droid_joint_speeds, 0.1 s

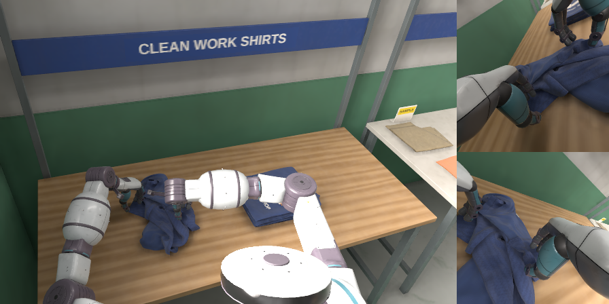R joints 128 18 -90 96 57 -104 109, 795 54 81, -1 0 -100, 82 -57 -1, 44, tips 22 26 153, 30 90 154, 6 90 154. L joints 102 39 -48 74 82 -76 -30, 914 238 53, 0 0 -100, -57 82 0, 43, tips 22 -26 153, 30 -90 154, 6 -90 154. Torso joints 280. Base. Camera -255 331 1262, 72 -31 -62, -34 -94 8

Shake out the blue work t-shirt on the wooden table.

[-0.08, 0.00, -0.03, 0.01, -0.07, 0.04, 0.03, 0.64, 0.000, 0.000, 0.000, 0.000, 0.000, 0.000, 0.000, 0.000, 0.000, -0.06, 0.00, 0.00, -0.01, -0.01, 0.05, -0.03, 0.64, 0.000, 0.000, 0.000, 0.000, 0.000, 0.000, 0.000, 0.000, 0.000, 0.000, 0.000, 0.000, 0.00]
